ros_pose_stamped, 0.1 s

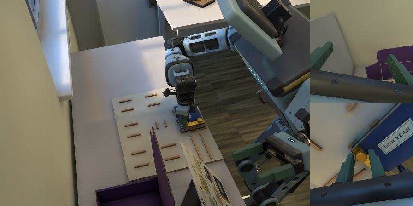R 409 -97 840, 0 -1 -100, -53 -85 1, 29. L 430 464 1247, 99 7 -8, 3 -90 -44, 110. Base. Camera 693 872 1855, -12 -74 -66, -97 23 -8
right_pose: {position: {x: 0.4093, y: -0.0968, z: 0.8398}, orientation: {x: 0.961, y: -0.275, z: 0.000, w: 0.005}}
right_gripper: {position: 0.0292}
left_pose: {position: {x: 0.4300, y: 0.4643, z: 1.2467}, orientation: {x: -0.723, y: 0.139, z: -0.654, w: 0.176}}
left_gripper: {position: 0.1100}
base: {forward: 0.0000, left: 0.0000, turn_left: 0.000}

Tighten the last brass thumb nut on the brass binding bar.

right_pose: {position: {x: 0.4094, y: -0.0967, z: 0.8398}, orientation: {x: 1.000, y: -0.021, z: -0.003, w: 0.005}}
left_pose: {position: {x: 0.4298, y: 0.4644, z: 1.2471}, orientation: {x: -0.723, y: 0.139, z: -0.653, w: 0.176}}
